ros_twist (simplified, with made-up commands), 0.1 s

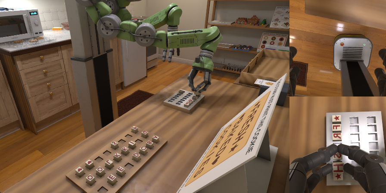R 576 -94 73, -8 -47 -88, -99 17 0, 0, tips 18 -6 146, 18 6 146, -18 16 147, -18 -16 146. L 343 182 127, 0 0 -100, 0 -100 0, 126, tips 18 74 147, 18 -74 147, -18 -74 147, -18 74 147. Base. Camera 773 -978 486, -42 78 -46, 89 46 -2

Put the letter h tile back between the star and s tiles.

right_twist: {linear: {x: 0.004, y: -0.005, z: -0.012}, angular: {x: 0.00, y: 0.00, z: 0.00}}
right_gripper: {position: 0.000}
right_thumb: {thumb_x: 0.000, thumb_y: 0.000, thumb_z: 0.000}
right_index: {index_x: 0.000, index_y: 0.000, index_z: 0.000}
right_middle: {middle_x: 0.000, middle_y: 0.000, middle_z: 0.000}
right_ring: {ring_x: 0.000, ring_y: 0.000, ring_z: 0.000}
left_twist: {linear: {x: 0.000, y: 0.000, z: 0.000}, angular: {x: 0.00, y: 0.00, z: 0.00}}
left_gripper: {position: 0.126}
left_thumb: {thumb_x: 0.000, thumb_y: 0.000, thumb_z: 0.000}
left_index: {index_x: 0.000, index_y: 0.000, index_z: 0.000}
left_middle: {middle_x: 0.000, middle_y: 0.000, middle_z: 0.000}
left_ring: {ring_x: 0.000, ring_y: 0.000, ring_z: 0.000}
cmd_vel: {linear: {x: 0.000, y: 0.000}, angular: {z: 0.00}}
